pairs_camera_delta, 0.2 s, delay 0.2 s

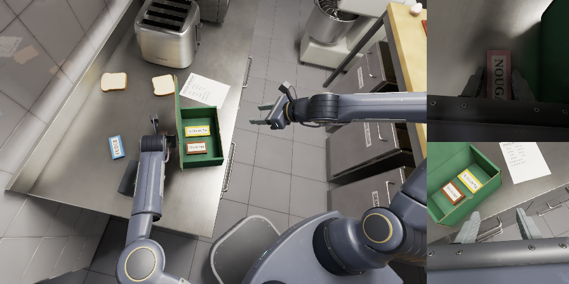R 157 -98 713, -62 -4 78, 53 -76 38, 58. L -204 -9 829, -11 -10 99, 99 -4 10, 44. Base. Camera 783, 7 -41 -91

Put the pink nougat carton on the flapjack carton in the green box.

R: position x=+0 y=+0 z=+0 | L: position x=+0 y=+0 z=+0 rotation rx=-0.1 ry=+0.0 rz=+0.0 grip=-6 | base forward=+0 left=+0 turn_left=+0.0
